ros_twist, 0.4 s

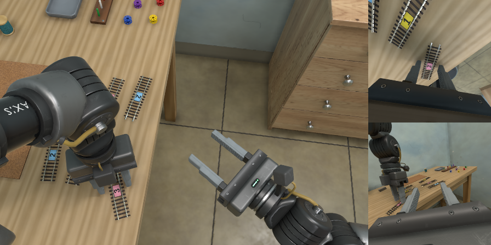R 438 351 873, 50 87 0, 87 -50 0, 54. L 355 517 801, -18 -10 -98, 48 -88 0, 43. Camera 215 351 1445, 42 8 -90, 21 -98 1

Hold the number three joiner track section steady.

right_twist: {linear: {x: 0.000, y: 0.000, z: 0.000}, angular: {x: 0.00, y: 0.00, z: 0.00}}
right_gripper: {position: 0.054}
left_twist: {linear: {x: 0.001, y: -0.001, z: -0.018}, angular: {x: -0.01, y: -0.01, z: 0.00}}
left_gripper: {position: 0.043}
